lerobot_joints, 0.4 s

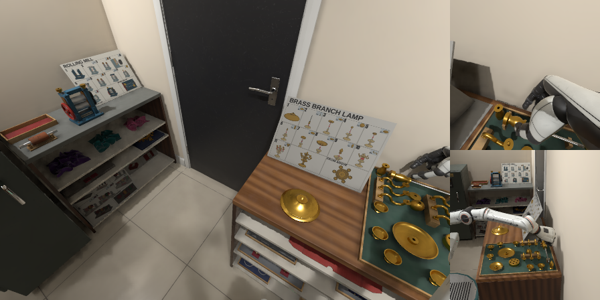R joints 25 65 30 22 75 -48, 875 -169 873, 0 50 -87, 100 0 0, 23, tips 21 35 177, 21 97 178, 9 62 106, -14 57 94, -30 55 85. Torso joints 385. Base. Camera 14 200 1459, 63 40 -67, 53 -85 0
{"j1.pos": 24.8, "j2.pos": 65.1, "j3.pos": 30.0, "j4.pos": 21.9, "j5.pos": 75.3, "j6.pos": -47.8, "grip.pos": 17, "thumb_x.pos": 21.5, "thumb_y.pos": 35.2, "thumb_z.pos": 176.6, "index_x.pos": 21.5, "index_y.pos": 97.5, "index_z.pos": 178.0, "middle_x.pos": 8.9, "middle_y.pos": 61.8, "middle_z.pos": 105.5, "ring_x.pos": -13.9, "ring_y.pos": 57.0, "ring_z.pos": 93.8, "little_x.pos": -30.0, "little_y.pos": 55.4, "little_z.pos": 84.9, "t1.pos": 384.9, "forward.pos": 0.0, "left.pos": 0.0, "turn_left.pos": 0.0}

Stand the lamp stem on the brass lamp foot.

{"j1.pos": 24.9, "j2.pos": 65.1, "j3.pos": 30.9, "j4.pos": 22.5, "j5.pos": 74.5, "j6.pos": -48.2, "grip.pos": 17, "thumb_x.pos": 21.5, "thumb_y.pos": 35.3, "thumb_z.pos": 176.5, "index_x.pos": 21.9, "index_y.pos": 97.7, "index_z.pos": 178.0, "middle_x.pos": 8.7, "middle_y.pos": 61.8, "middle_z.pos": 105.9, "ring_x.pos": -14.7, "ring_y.pos": 57.0, "ring_z.pos": 93.8, "little_x.pos": -29.6, "little_y.pos": 55.4, "little_z.pos": 85.0, "t1.pos": 384.9, "forward.pos": 0.0, "left.pos": 0.0, "turn_left.pos": 0.0}
